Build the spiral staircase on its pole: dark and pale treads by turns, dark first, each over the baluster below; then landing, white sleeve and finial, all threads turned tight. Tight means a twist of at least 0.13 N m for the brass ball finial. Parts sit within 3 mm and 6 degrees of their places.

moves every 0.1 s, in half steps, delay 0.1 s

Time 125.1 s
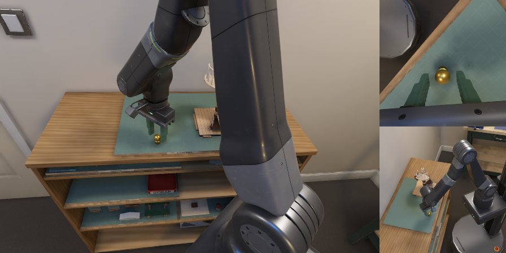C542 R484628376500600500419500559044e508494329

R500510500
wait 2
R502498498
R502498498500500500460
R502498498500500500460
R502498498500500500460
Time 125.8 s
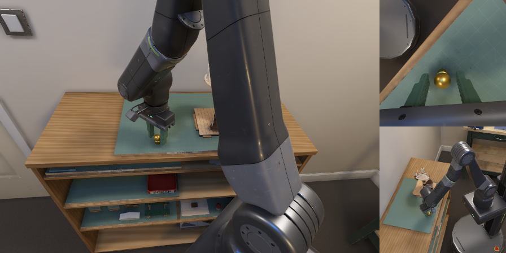C542 R484630376500600500419500559044e507494330

hold
R500500500500500500466
R500500500
hold
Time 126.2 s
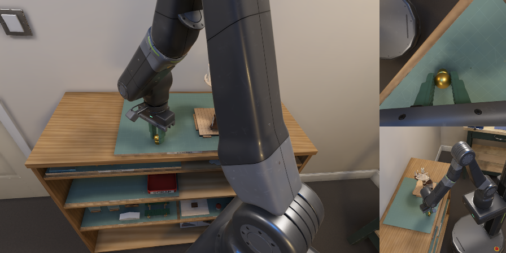C542 R484630376500600500419500559025e507494330

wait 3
R504466501500494500500
R511430506500484500500
R526406512500468500500
R540402519500450500500
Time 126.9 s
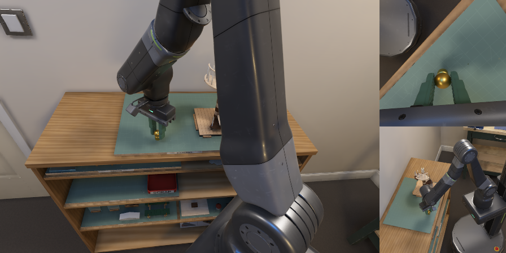C542 R485620377500600500414500552025e515489324

R545406525500440500500
R547410526500436500500
R549412526500434500500
R552410527500434500500
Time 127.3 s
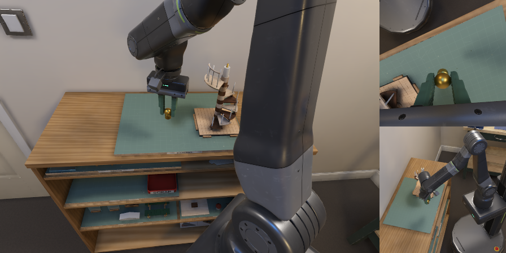C542 R495600382499600500400499510025e527484316

R550408528500436500500
R547406526500438498500
R547406526500436498500
R550410528500434500500
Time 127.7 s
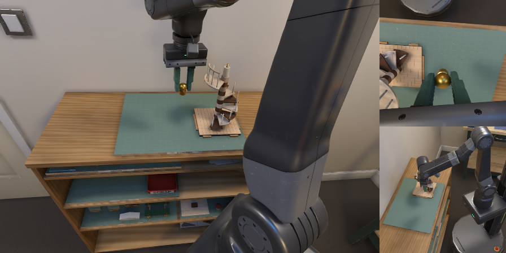C542 R504583388500600499405499469025e533482311

R552420529500434500500
R552430529500432500500
R555448533500430500500
R559466534500428500500
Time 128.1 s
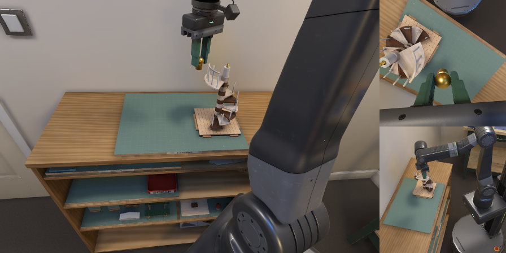C542 R517564395500600499436499423025e538481309

R563488536500432498500
R563504536502440500500
R554514531502452500500
R541516523500466500500
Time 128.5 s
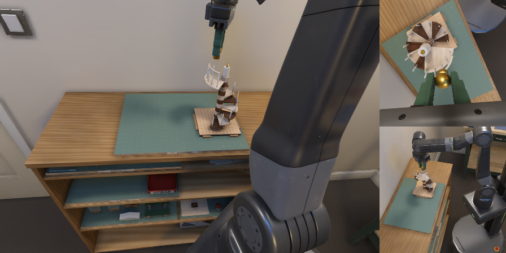C542 R530562403500600499478499402025e539482314

R522510510500482500500
hold
R499498496
hold
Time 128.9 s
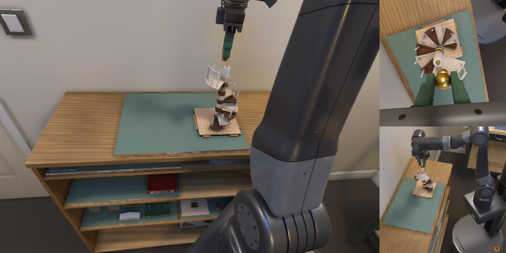C542 R534564405500600499490499401025e540483316

hold
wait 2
R497498496
hold
hold
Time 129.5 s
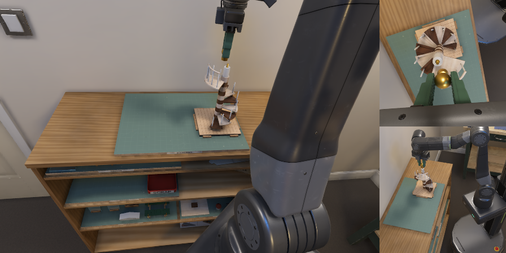C542 R534564405500600499489499401025e540483316

hold
R506500501
R515502503502500498500
R517504505
R515504505
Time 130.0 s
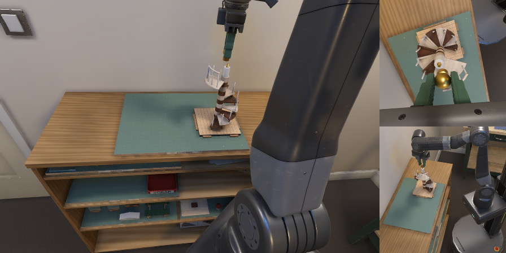C542 R536565406501600500489500401025e540483317

R511506504
R506508501
R502510498
R500510498
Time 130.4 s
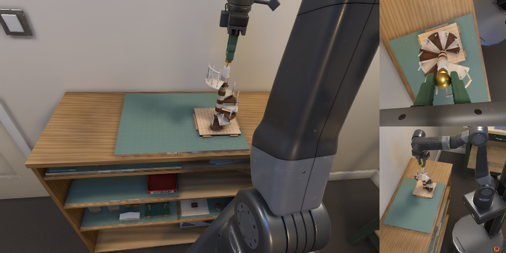C542 R538567407501600500489500401025e540483318

R500510498
R500508498
R500508498
R500508498
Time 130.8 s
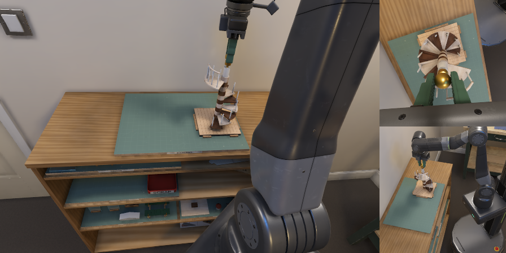C542 R538569407501600500489500401025e540483319

hold
hold
hold
R500500498500546500500
R500500498502592500500
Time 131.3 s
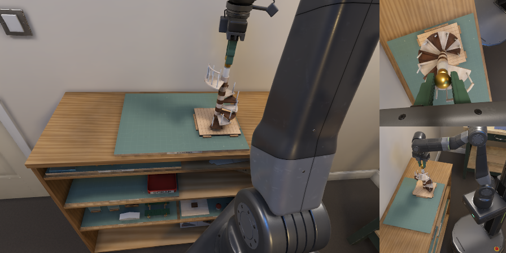C542 R538570407501600500486500401025e540483319

R500500498502610500500
R500500498502610500500
R500500498502610500500
R500500498502610500500
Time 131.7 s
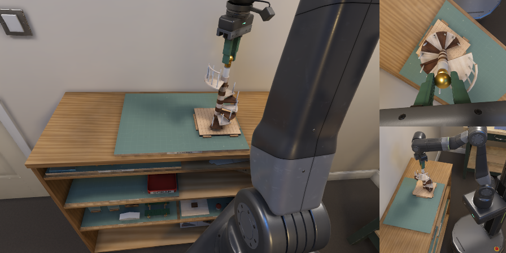C542 R538570407501600499419500442025e540483319

R500500498502612498500
R500500498502612498500
R500500498502610498500
R500500498502610498500
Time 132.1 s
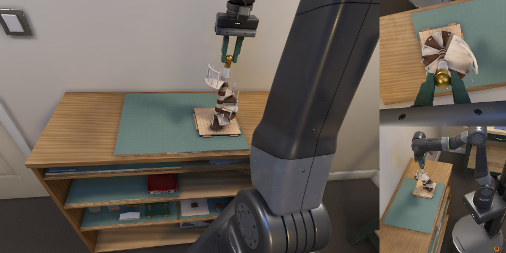C542 R538570407500600500402500520025e540483319

R500500498502612498500
R500500498502612498500
R500500498502610498500
R500500498502610498500
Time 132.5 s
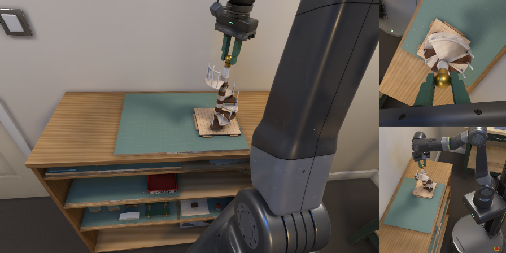C542 R538570407501600500448500585025e540483319

R500500498502612500500
R500500498502612500500
R500500498502612500500
R500500498502610500500
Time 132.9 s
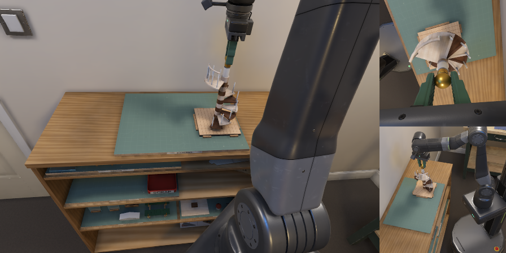C542 R538570407501600500527500596025e540483319

R500500498502610500500
R500500498502604498500
R500500498502566498500
R500500498502524498500
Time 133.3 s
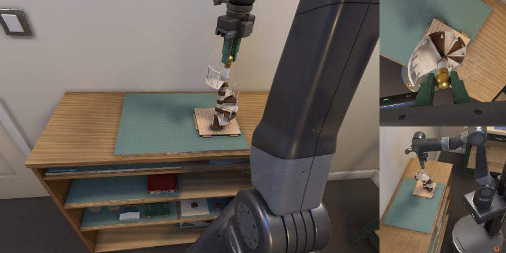C542 R538570407500600499583500556025e540484319

hold
hold
R500500498502500500511
hold
R500500498502500498500
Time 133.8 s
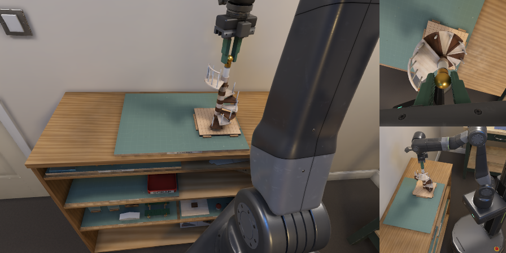C542 R538570407500600500588500547025e540483319

hold
R500500498502492500500
R500498498500452500500
R500498498500408500500
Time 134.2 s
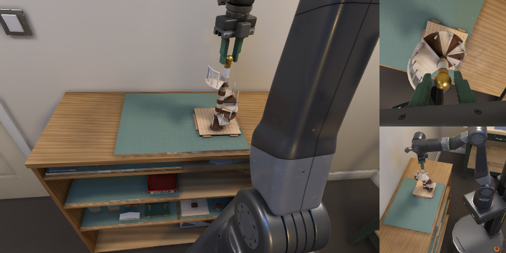C542 R538570407501600500587499549036e540483319

R500498498498386500500
R500498498498382500500
R500498498498382500500
R500500498500382500500
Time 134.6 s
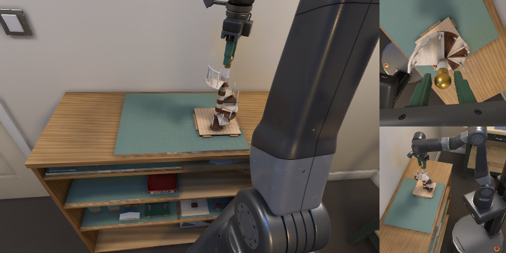C542 R538570407501600500519500598036e540483319

R500500498500382500500
R500498498498382500500
R500498498498382500500
R500498498498382500500
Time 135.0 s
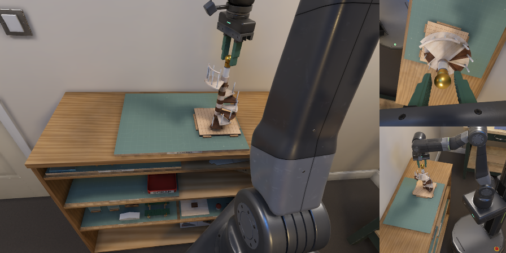C542 R538570407501600500437501577036e540483319

R500498498498382500500
R500500498498382500500
R500500498498384500500
R500500498498384500500
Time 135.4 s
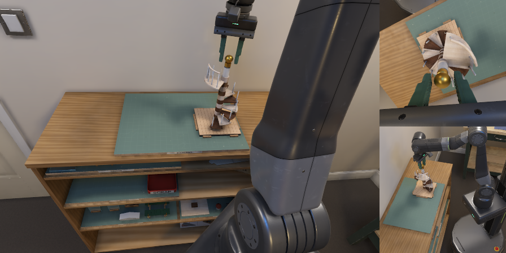C542 R538570407501600500401501512036e540483319

R500498498500382500500
R499498496500382500500
R499498496498382500500
R500498498498382500500
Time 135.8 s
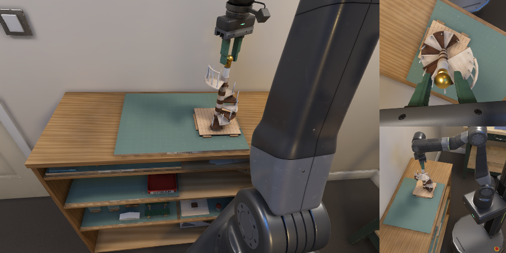C542 R538570407501600500427501432036e540483319

R500500500498382500500
R500500498500382500500
R500500498500382500500
R499498496498382500500
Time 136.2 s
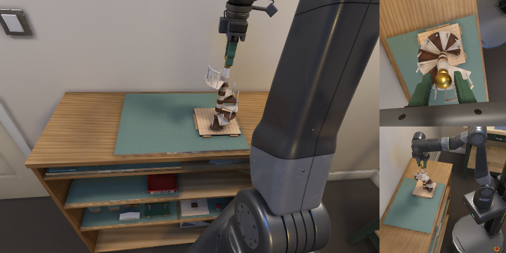C542 R538570407501600500516500401036e540483319

R500498498498382500500
R500498498498382500500
R500498498500382500500
R500498498500390500500
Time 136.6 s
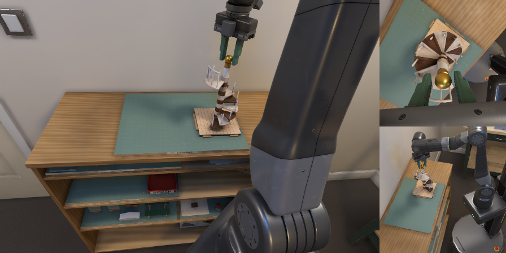C542 R538570407501600500580499440036e540484319

R500500498500432500500
R500500498500474500500
hold
hold
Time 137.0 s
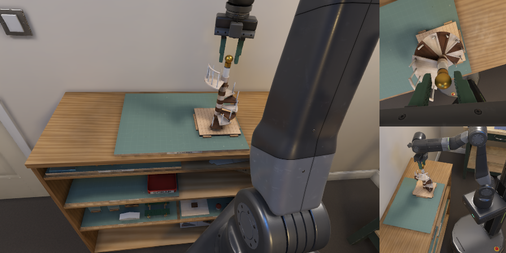C542 R538570407501600500599499489036e540483319

R500498498500502500487
hold
hold
hold
hold
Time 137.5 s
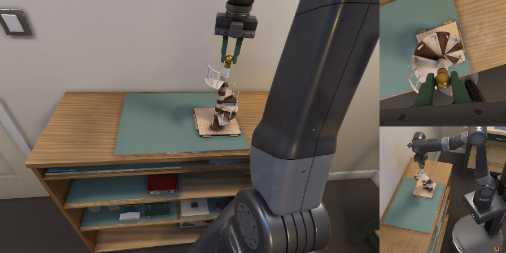C542 R538570407501600500599499488026e540483319

hold
R499498496500508500500
R499498496500548500500
R499500496502592500500
R499500496502614500500
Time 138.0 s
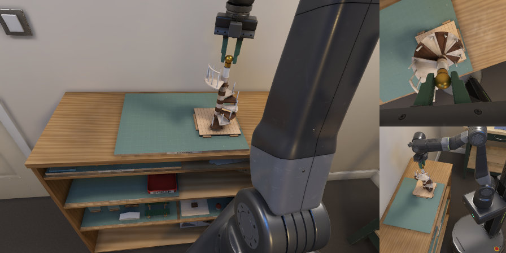C542 R538570407501600500594499465026e540483319

R499500496502618500500
R500500498502618500500
R498500498502618500500
R498500498502618502500
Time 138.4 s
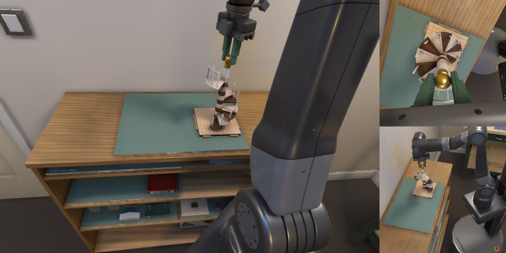C542 R538570407502600500534500406026e540483319

R498500498502618502500
R500498498502618500500
R500498498502618500500
R500500498502618500500
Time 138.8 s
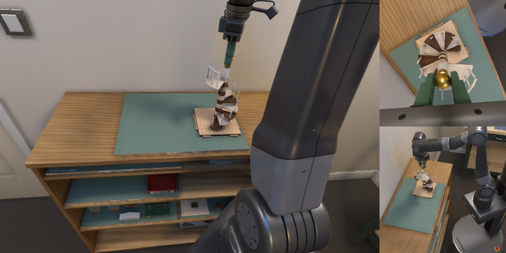C542 R538570407501600500449501414026e540483319

R500500498502618500500
R500500498502618500500
R500498498502618500500
R500498498502618500500
